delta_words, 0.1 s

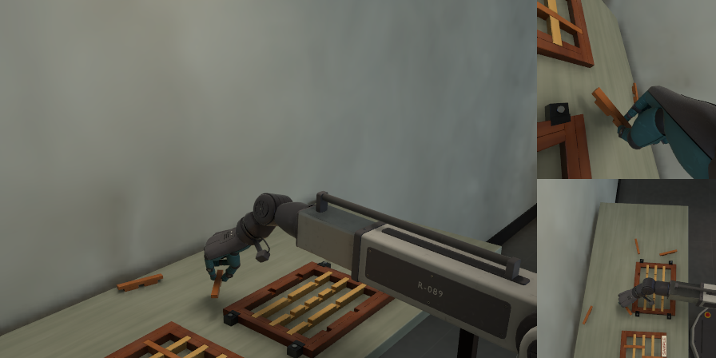R -109 618 1227, -4 93 36, -100 -6 5, 0, tips 16 41 122, 15 65 123, 7 34 77, -8 28 65, -17 31 57. Base. Camera 687, 0 30 95, 100 0 0

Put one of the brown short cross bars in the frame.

R right 25 near 11 ccw 9t501513495i502487497m500499497r500501498l501500501 B500500500
